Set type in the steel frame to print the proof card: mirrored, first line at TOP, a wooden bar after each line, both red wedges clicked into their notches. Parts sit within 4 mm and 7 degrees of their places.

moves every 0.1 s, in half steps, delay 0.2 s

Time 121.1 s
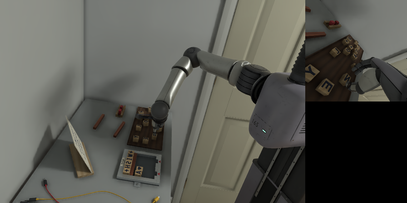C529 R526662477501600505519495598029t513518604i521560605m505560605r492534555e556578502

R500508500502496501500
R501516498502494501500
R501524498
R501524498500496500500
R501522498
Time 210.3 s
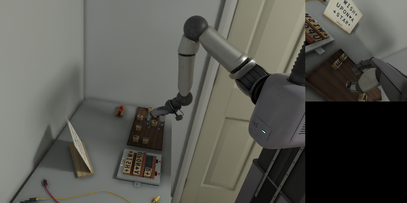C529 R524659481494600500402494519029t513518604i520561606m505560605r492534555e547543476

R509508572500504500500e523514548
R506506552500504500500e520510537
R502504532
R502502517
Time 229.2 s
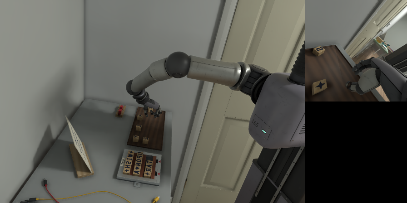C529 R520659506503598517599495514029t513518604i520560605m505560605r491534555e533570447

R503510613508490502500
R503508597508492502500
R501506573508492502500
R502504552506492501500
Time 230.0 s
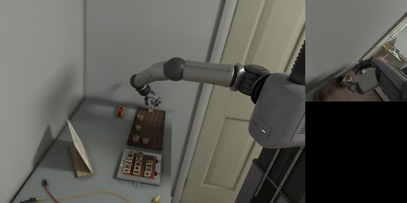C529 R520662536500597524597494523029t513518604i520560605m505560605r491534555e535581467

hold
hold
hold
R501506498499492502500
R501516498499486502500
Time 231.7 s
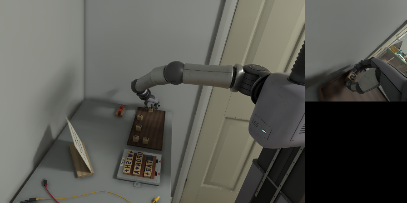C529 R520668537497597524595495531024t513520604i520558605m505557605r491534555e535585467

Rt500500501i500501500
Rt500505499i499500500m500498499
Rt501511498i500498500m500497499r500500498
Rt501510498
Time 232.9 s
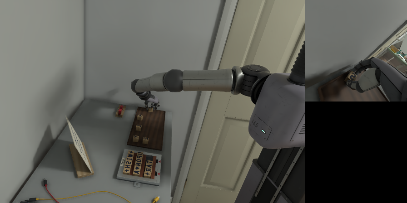C529 R520668537497597524595495531020t513522604i520556605m506555605r491534550e535592461

R501470498r500501498
R502460497500498500500
R502456497502492501500
R502460492502484501500
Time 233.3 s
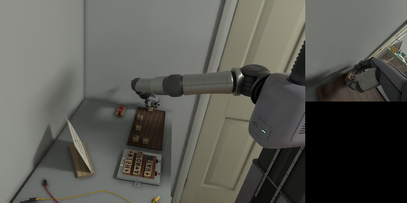C529 R520666537497597524595495531020t513522605i520556605m505555606r491535549e536594459

R502472480500472500500
R504482470500462500500
R503488455500456500500
R505490445500454500500
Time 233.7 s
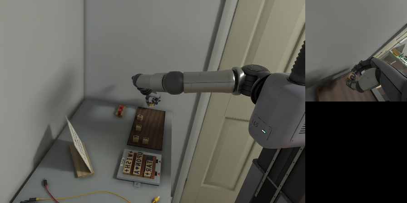C529 R520659536495597524592495539020t513522605i520556605m505555606r491535547e534589453

R504492438501452498500
R505492436501452498500
R503492435500454500500
R505492433500454500500
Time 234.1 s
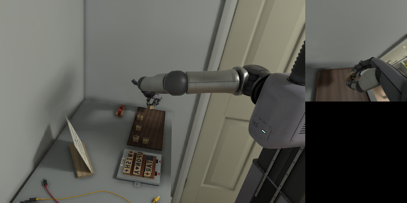C529 R520658527488597521578496562020t513522605i520556605m505555606r491535547e534584440

R505492433500454500500
R505492433500452500500
R503492435500452500500
R503494435500454500500
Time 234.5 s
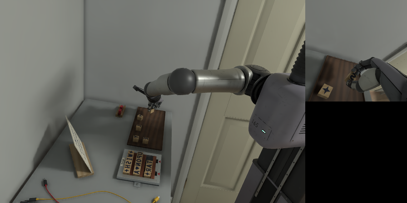C529 R520657517484597518561495579020t513522605i520556605m505555606r491535547e536576428

R503494435500454500500
R503496435500454500500
R502496434500452500500
R502496434500452500500e510432522
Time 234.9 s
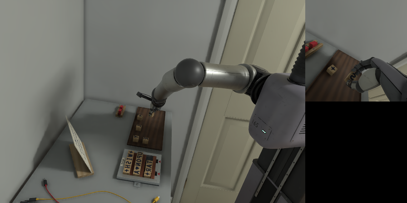C529 R521656506479597513536495593020t513522605i520556605m505555606r491535547e539565423

R503496432500452500500e509438528
R503496432499454502500t500509498r500501499e509450524
R503498432499454502500e509462517
R500500433497452501500
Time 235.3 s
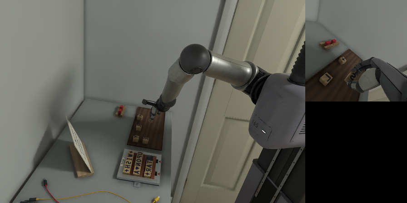C529 R521656493476597506505495600020t513522605i520556605m505555606r491535547e541554426

R500500433498452499500
R502500434500452500500
R502502434500454500500
R502502434500454500500
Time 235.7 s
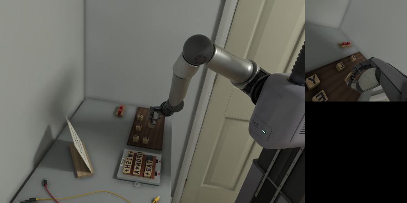C529 R521656482476597499477496597020t513522604i520556605m505555606r491536546e542549428

R502504434500454500500
R502504434499452502500
R502504434499452502500
R502504434500452500500
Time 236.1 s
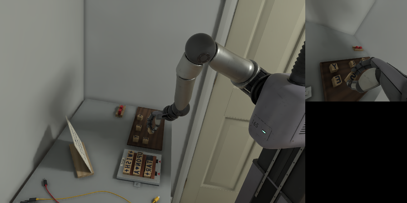C529 R521656470477597492451495587020t513522604i520556605m505555606r491536546e543547426

R502506434500452500500e505508475
R502506434498454499500e501506494
R502508434498454499500e497502505
R501508436500454500500e496500507
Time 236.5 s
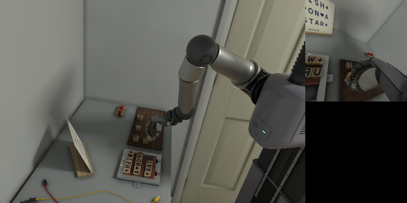C529 R521657459480597486429495570020t513522604i520556605m505555606r491536546e544548424

R501506436500452500500e500504496
R501506436500452500500e501506494
R500506440500452500500e495502509
R501506447500454500500e492500518
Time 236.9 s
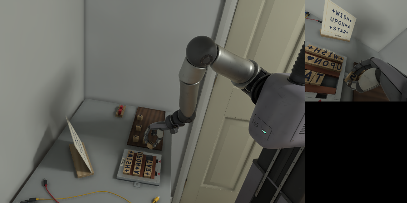C529 R521659449484597481414496551020t513522604i520556605m505555606r491536546e544549423

R500504461499458502500
R500502472497466501500
R500500484497474501500
R501500491500484500500
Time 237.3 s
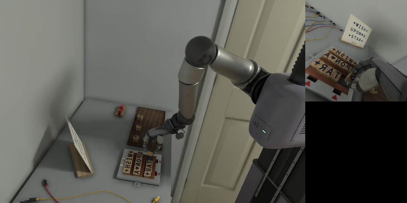C529 R521660438491597478402495522020t513522604i520556605m505555606r491536546e543549425

hold
R502498497500496500500
hold
hold
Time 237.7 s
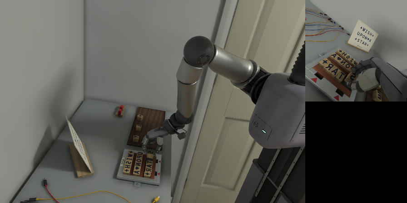C529 R521660436493597476401495510020t513522604i520556605m505555606r491536546e542550426

hold
R501504498502494501500
R499510497502488501500
R499520497502488501500
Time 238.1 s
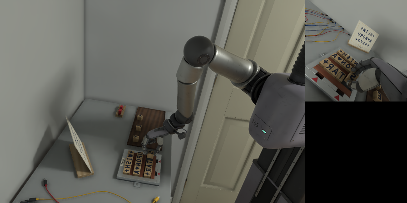C529 R521660436493597476400495509020t513522604i520556605m505555606r491536546e542549426

R499526497
R501526498
R500522496
R501516494
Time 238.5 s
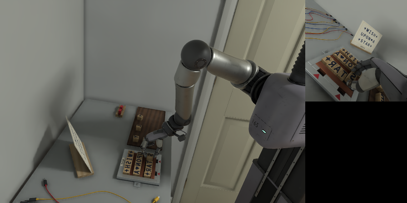C529 R521664436495597476400495503020t513522604i520556605m505555606r491536546e541553426

R501510491t500507499i499497500m500496499
Rt500502500i500499500m500499500
R501502494t500499500i500501500m500501500
Rt500498500i500502500m500503500
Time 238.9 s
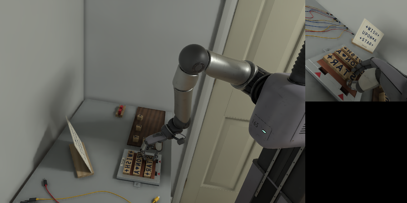C529 R520666435494597476400495503021t513522605i519556605m505555605r491536546e540556426

R502500497t500497500i500504500m500503500
R502496497i500503500m500503500
R501492498i500501500
R501484498i500499500
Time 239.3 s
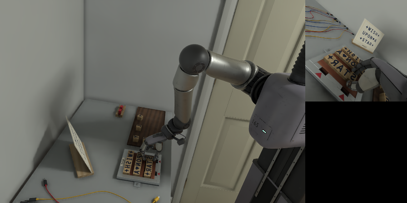C529 R520666435494597476400495503024t512521605i520558605m505556605r491536546e540556426

R502476501i500499500m500503500r500499502
R501472505m500502500r500498505
R501474514503504499500i500501500r500498506
R496478530504508500500r500498505
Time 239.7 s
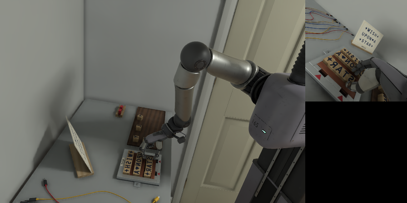C529 R520664435494597476400495503028t512518605i520559605m505560605r491536547e541554426

R492482549507512500500r500500504
R487484574509514501500
R485486593510516499500r500500502e491494539
R483486608510516499500e488496548
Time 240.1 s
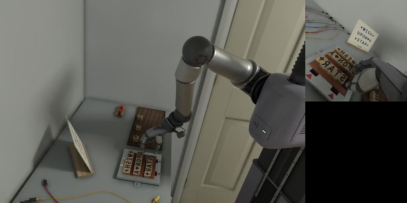C529 R519660441493598479400495508029t512518605i520560605m505560605r491534554e542550428

R482486614510514499500e487498553
R482488617510514499500
R482492617510514499500
R482496617508516498500
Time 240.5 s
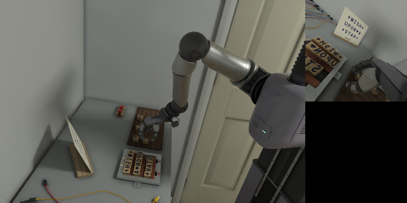C529 R517658457493599485401495515029t512518605i520560605m505560605r491534555e540549435

R481498619508516498500
R481502619508516498500
R482506617510514499500e491526559
R482510617510514499500e491530555
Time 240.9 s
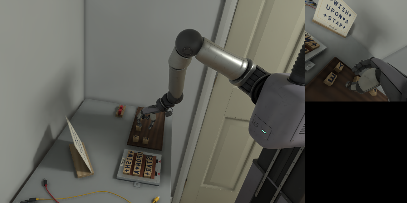C529 R513658477493599490403495524029t512518605i520560605m505560605r491534555e538550447

R482510614510514499500
R483512604510514499500
R487510590508514498500
R490508568508514498500
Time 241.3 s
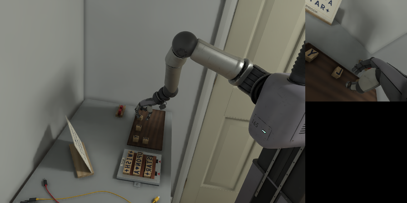C529 R510660498493600496405495531029t512518605i520560605m505560605r491534555e536554457

R493504547508512498500
R495502527505508499500
R498502515504506498500
hold
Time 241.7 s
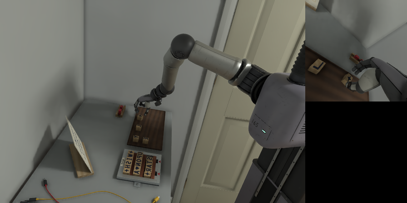C529 R508661512495600501408495539029t512518605i520560605m505560605r491534555e536558464

hold
hold
hold
hold
R499506497
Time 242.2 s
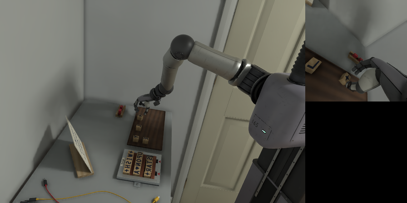C529 R507662514496600502409495541029t512518605i520560605m505560605r491534555e536558464

R500514496499500502500
R500522496
R499522497
R499520497
R501516498
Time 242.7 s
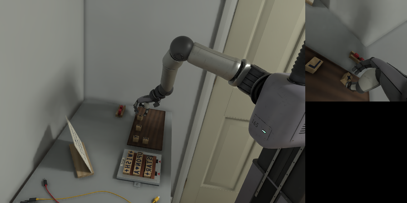C529 R507663514495600502409495541029t512518605i520560605m505560605r491534555e536560464

R501510498
hold
hold
R503500499t500506500i500496500m500495500
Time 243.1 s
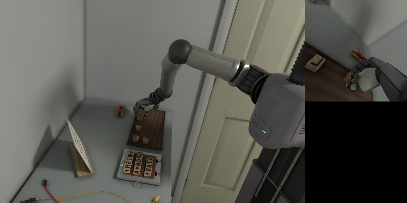C529 R507667513495600502409495541029t512518605i520560605m505560605r491534555e535563465

Ri500495500
Rt500506500i500495500m500495500
Rt500501500m500499500
Rt501505499m500498499
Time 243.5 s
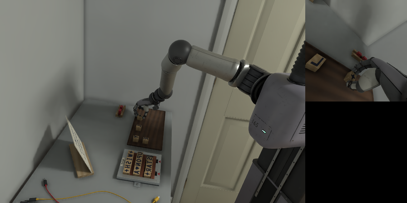C529 R507668513495600502409495541023t512522605i520557605m505557606r491534555e535564465

Rt501510497i500497499m500496498r500500498
R501496498
R501490498t501510497i499495498m500494498r500500497
R501482498
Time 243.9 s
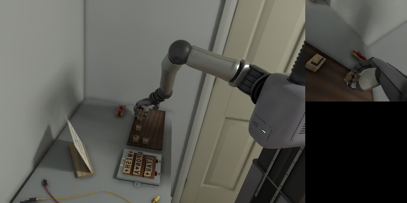C529 R507668513495600502409495541021t512522605i520556606m505557606r491534555e535564465

R501470498r500500498
R501458498502498501500r500500498
R502456492
R505458484500494500500m500495499r500500498
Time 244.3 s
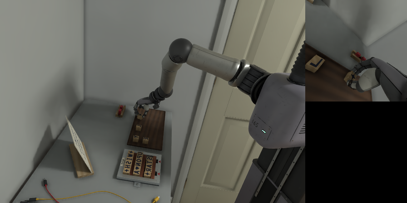C529 R507665513495600502409495541020t512523604i520556605m505556605r491534552e536561465

R507468465500492500500e503474472
R512478444500488500500r500501498
R518484418500488500500
R521486397500486500500
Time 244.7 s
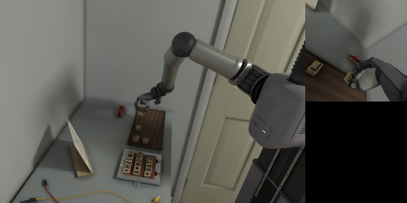C529 R508659511495600502408494539020t512523604i519556605m506556606r491534550e537555462

R525486382500486500500r500501499
R526488376500486500500
R528492373500486500500e516484402
R527496372500486500500e519490400
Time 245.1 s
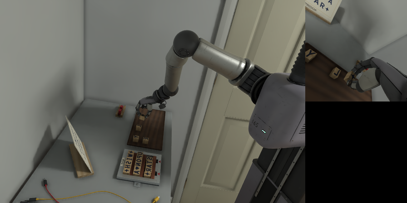C529 R510656495494600502405494531020t512523604i519556605m506556606r491535548e537551451

R527502372500486500500i500496500r500501499e524496400
R528506373500486500500e529498403
R527512375498486499500e531496419
R528514377498486499500e529488447
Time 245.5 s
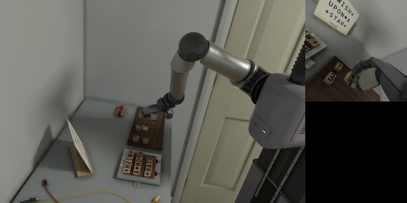C529 R515655474494600502403494523020t513523604i520556605m506556606r491536547e540549433

R526516388498486499500e521484473
R523514402500486500500e511484493
R516512426500486500500e502488504
R511508446500490500500e497490512
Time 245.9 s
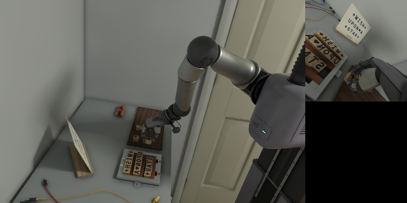C529 R518658455494600501401494516020t513523604i520556606m506556606r491536547e545548422

R506504466500492500500e497494512
R504502481e499498506
R503500490
hold
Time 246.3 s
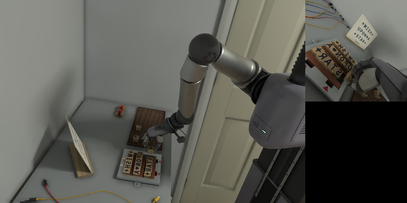C529 R521660442494600501401494509020t513523604i520556606m506556606r491536547e545546423

hold
hold
R500506500498500499500
R500512500
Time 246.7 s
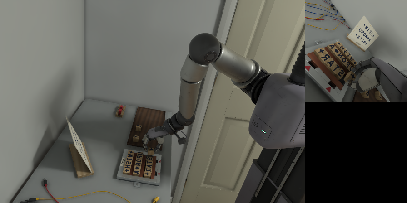C529 R521660441494600501400494508020t513523604i520556606m506556606r491536547e545546423

R500516500
R501518498
R500514496
R501508494
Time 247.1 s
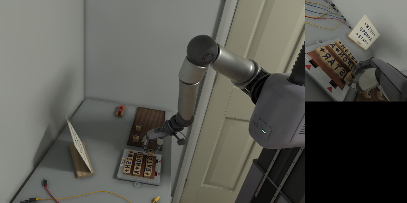C529 R521662441495600500400495508020t513523604i520556606m506556606r491536547e544548424

R500502493
R501502494
R502506497
R501508498
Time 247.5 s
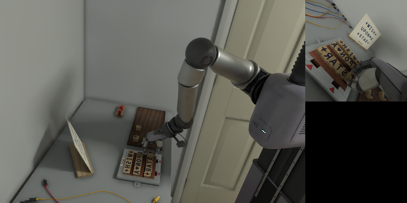C529 R521664440495600500400495508020t513523604i520556606m506556606r491536547e543550423

R501512498
R501514498
R501512498
R502508501t501507499m499496498
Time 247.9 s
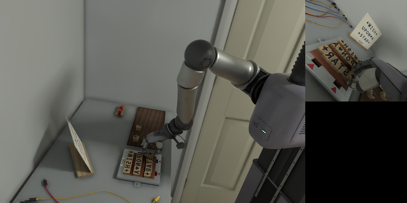C529 R521665440495600500400495508020t513523604i520556606m506556606r491536547e543551423

R502506501t500502500i500499500m500498500
Rt500499500i500501500m500501500
Rt500498500i500502500m500502500
R503502499t500496500i500503500m500503500
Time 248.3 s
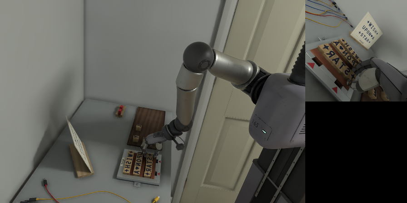C529 R521667440495600500400495508021t513523605i520557606m505557606r491536547e542553423

R503498499i500503500m500503500
R503492499t500495500
R503484499
R500474500t500501500i500497499m500498499r500497509
